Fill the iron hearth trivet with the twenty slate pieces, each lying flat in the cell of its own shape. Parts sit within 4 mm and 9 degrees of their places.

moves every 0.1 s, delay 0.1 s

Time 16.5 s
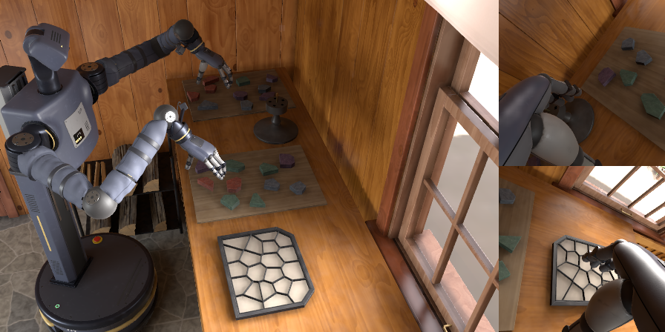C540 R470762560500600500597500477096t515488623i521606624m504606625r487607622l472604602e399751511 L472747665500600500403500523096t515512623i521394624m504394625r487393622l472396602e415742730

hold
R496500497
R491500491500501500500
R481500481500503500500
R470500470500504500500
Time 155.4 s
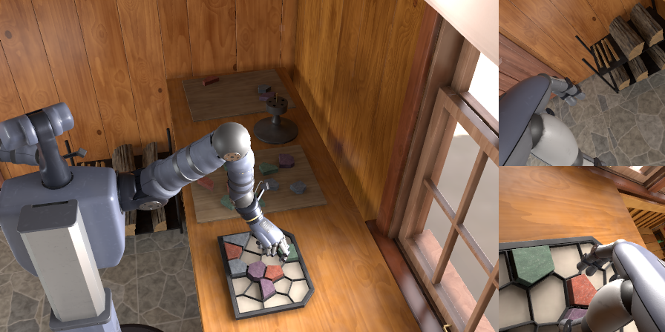C540 R522810523499600499589500454067t515506625i524588625m507588625r490541566l478539559e495690502 L343798587500600500532500405085t515503625i524403625m506403626r490460566l479461559e271739561

R492500558500468500500
R487500557501468500500
R481501555501468500500
R476502552501468500500
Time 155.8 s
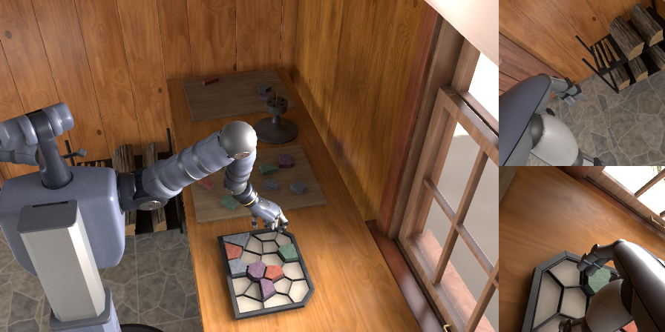C540 R518810548500600499600500501067t515506625i524588625m507588625r490540566l479539560e499694508 L343798587500600500532500405085t515503625i524403625m506403626r490460566l479461559e271739561

R470502550501468500500
R466503550501468500500
R461504548501468500500
R459504545501469500500e511518521
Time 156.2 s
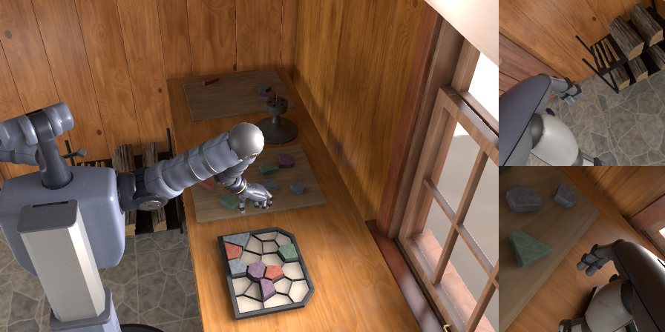C540 R505811570500600499588500547067t515506625i524588625m507588625r490540566l479539560e505701515 L343798587500600500532500405085t515503625i524403625m506403626r490460566l479461559e271739561

R462504539501473501500
R468505531500478501500
R478504521500485500500
R487503513501491500500
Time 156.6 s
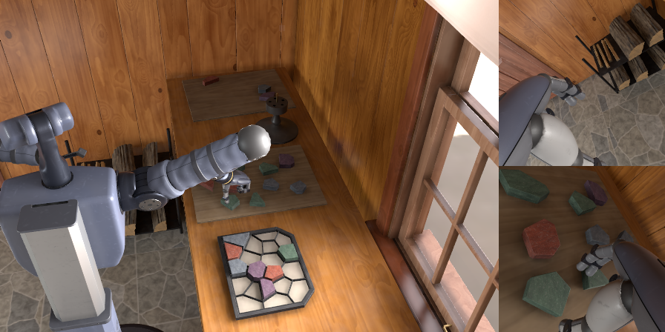C540 R489813586500600499564501577067t515506625i524588625m507588625r490540566l479539560e508708522 L343798587500600500532500405085t515503625i524403625m506403626r490460566l479461559e271739561

R494502506
hold
hold
hold
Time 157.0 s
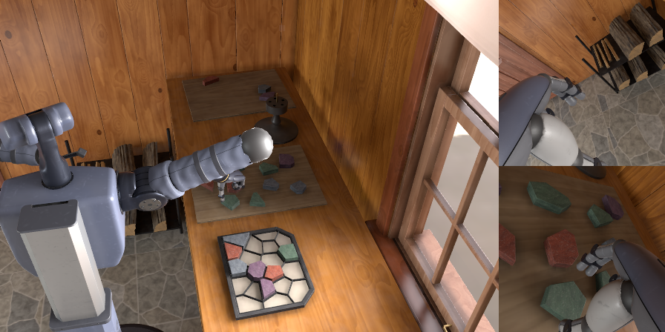C540 R487814588501600500560500580067t515506625i524588625m507588625r490540566l479539560e509710523 L343798587500600500532500405085t515503625i524403625m506403626r490460566l479461559e271739561

hold
R500506500t500504500i500495500m499495500
R501513500
R501516500i500495500m500495500
R500515499t500504500i500495500m500495500
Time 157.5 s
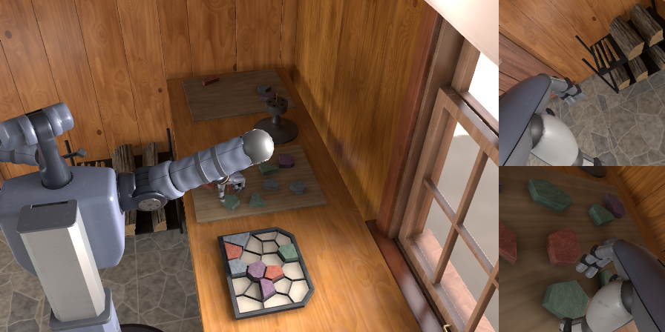C540 R488817588500600500560500580060t515509625i524583625m506584625r490540566l479539560e511714525 L343798587500600500532500405085t515503625i524403625m506403626r490460566l479461559e271739561

R500512499i500495500m500495500
R500508500t500504500i500495500m500495500
Rt500504500i500495500m500495500
R500501500t500504500i500495500m500495500
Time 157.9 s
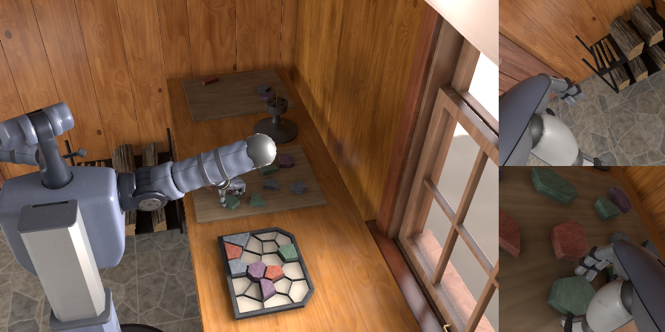C540 R488822588500600500560500580051t515512625i524578625m506579625r490540566l479539560e512717526 L343798587500600500532500405085t515503625i524403625m506403626r490460566l479461559e271739561

Rt499500500i499500500m501500500
Rt500505500i500499500m500499500l500500499
Rt500511499i500497500m500497499r500500497l500500497
Rt501514498i500494499m500494498
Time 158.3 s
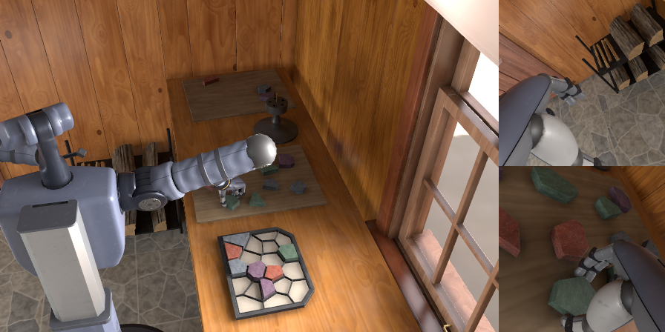C540 R488822588500600500560500580048t515513625i524576625m506577625r490540566l479539559e512717526 L343798587500600500532500405085t515503625i524403625m506403626r490460566l479461559e271739561

R500498500i499494499r500500497l501500497
R500490500t501514498i499492499m500492499r500500497
R500481500500499500500l501501498
R500477497500495500500r500500497l500500498
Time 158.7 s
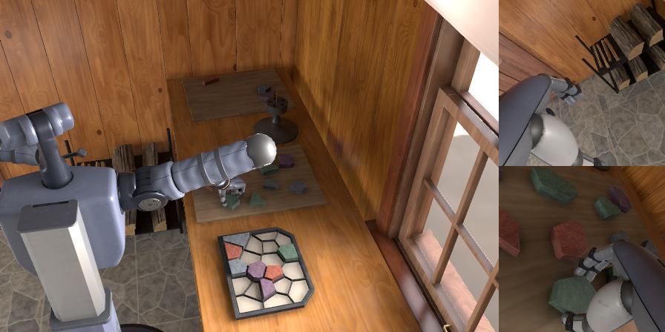C540 R488819588500600500560500580046t515515624i524575625m506577625r490540561l479539556e510714524 L343798587500600500532500405085t515503625i524403625m506403626r490460566l479461559e271739561

R501478492500489500500m500492498l500500498
R504485486500480500500r500501497l500500498
R506492481500471501500
R507496476500465501500
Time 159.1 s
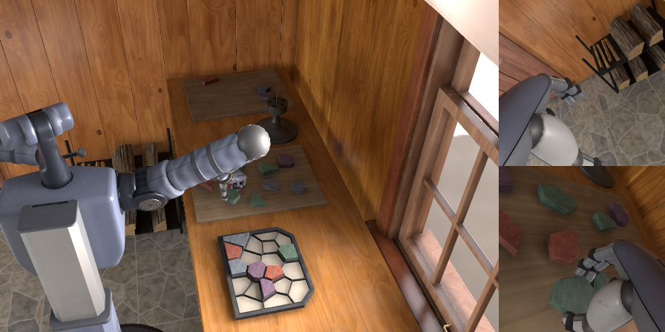C540 R489812584500600500540500592046t515515624i524575626m506576626r490540558l479540553e505701515 L343798587500600500532500405085t515503625i524403625m506403626r490460566l479461559e271739561

R507497474500462500500r500501499l500501499
R506497473500461500500
R507498473499462500500
R507498474499462500500t501514498r499501499l500501499
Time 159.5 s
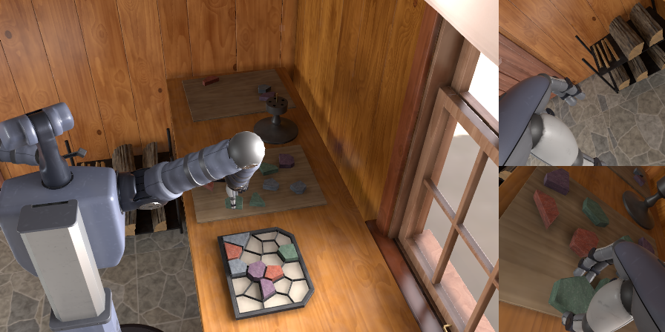C540 R492810573500600500485500599046t515515624i524575626m506576626r490541557l479541552e502701499 L343798587500600500532500405085t515503625i524403625m506403626r490460566l479461559e271739561

R506498475500461501500
R506499475500461501500
R507499474499462500500e504513492
R506499475499462500500
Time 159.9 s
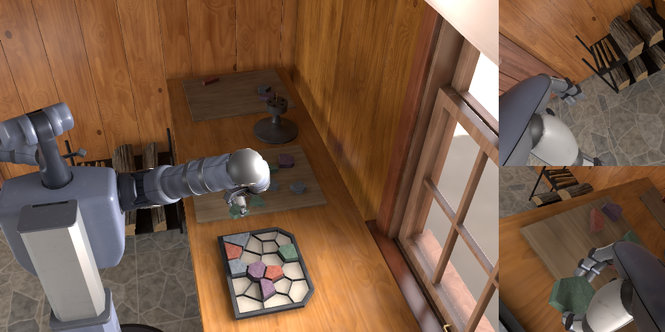C540 R495810561500600501433500574046t515515624i524575626m506576626r490542556l478542551e503706491 L343798587500600500532500405085t515503625i524403625m506403626r490460566l479461559e271739561

R506499476499461501500
R506500476499461501500
R506500476500461500500
R506500476500461500500e505505508
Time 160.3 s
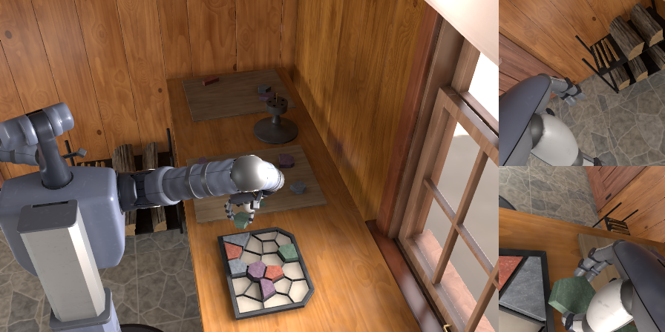C540 R498810550500600500403500525046t515515624i524575626m506576626r490542556l478542551e505709493 L343798587500600500532500405085t515503625i524403625m506403626r490460566l479461559e271739561

R506500476499462500500e504504508
R506501476499462500500e503501508
R506501476500461500500e502499508
R505501476500461501500e501497507
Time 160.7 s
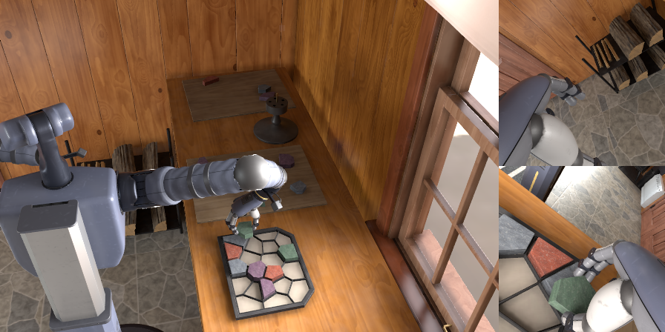C540 R501811539500600500405500467046t515515624i524575626m506576626r490542556l478542551e506710496 L343798587500600500532500405085t515503625i524403625m506403626r490460566l479461559e271739561

R505502475499462500500e500497505
R506502475499462500500
R506502476500462500500
R505502479500467500500
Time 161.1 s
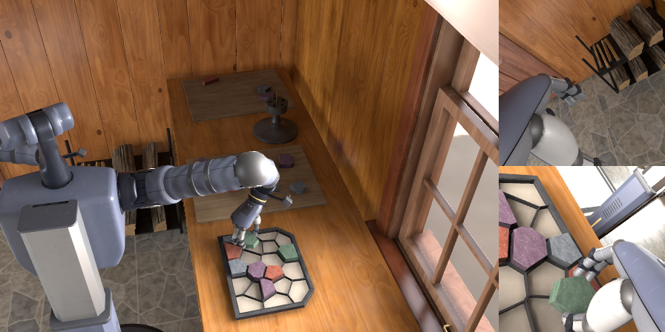C540 R504812528500600500439500421046t515515624i524575626m506576626r490542556l478542551e506708497 L343798587500600500532500405085t515503625i524403625m506403626r490460566l479461559e271739561

R504503483500474500500
R503503488500482500500
R501502493500489500500
hold
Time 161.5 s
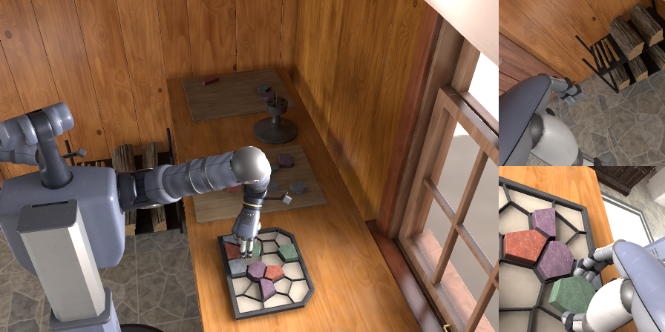C540 R506813521500600500471500404046t516515624i524575626m506576626r490542556l478542551e504705497 L343798587500600500532500405085t515503625i524403625m506403626r490460566l479461559e271739561

R500499499499499500500
hold
hold
R500504500501500501500
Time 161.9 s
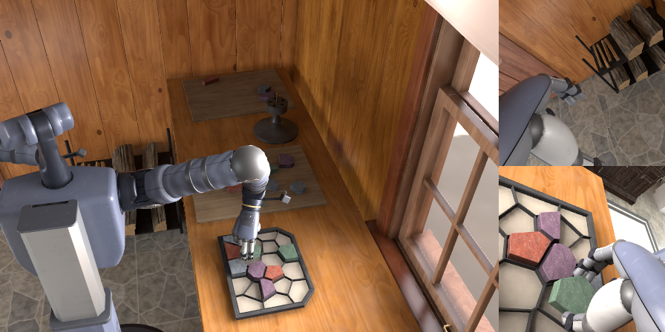C540 R506813520499600499473499404046t516515624i524575626m506576626r490542556l478542551e504705498 L343798587500600500532500405085t515503625i524403625m506403626r490460566l479461559e271739561

R501508500501500502500
R501509500501500502500
R500508500e503507500
hold
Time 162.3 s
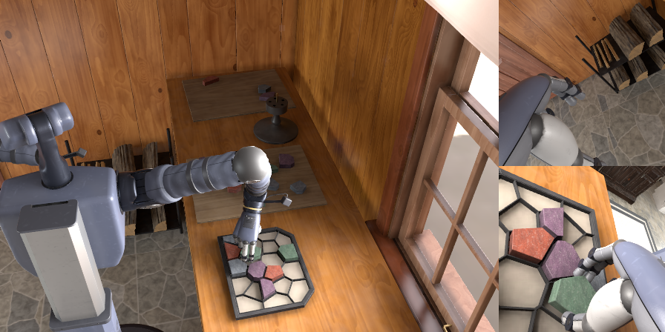C540 R506817521497600501473500404046t516515624i524575626m506576626r490542556l478542551e506707498 L343798587500600500532500405085t515503625i524403625m506403626r490460566l479461559e271739561

hold
hold
hold
R500501500t501511499i499495499m500494498r500501499
